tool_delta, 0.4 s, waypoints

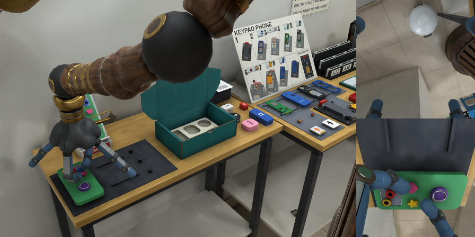R -273 658 776, 0 100 -3, -16 -3 -99, 29, tips 0 -24 163, 146 0 158, 1 24 163, -145 0 158. L -503 430 580, 0 100 0, 50 0 86, 195, tips 0 110 179, 110 0 179, 0 -110 179, -110 0 179. Camera 1552, 0 52 85, 100 0 0

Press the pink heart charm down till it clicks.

R500518505491500500499t500500500i499500500m500500500r499500499 L500500500
